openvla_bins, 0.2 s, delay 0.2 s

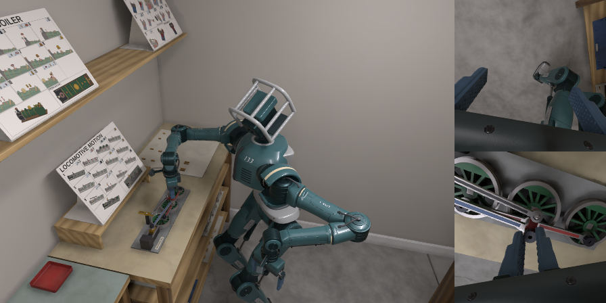R -264 207 1543, -3 84 54, -29 -52 80, 16. L 152 484 1245, -3 84 54, -72 -39 58, 110. Base. Camera 1107, 2 -84 -54

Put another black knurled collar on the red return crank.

128 128 128 128 128 128 17 128 128 128 128 128 128 255 128 128 128
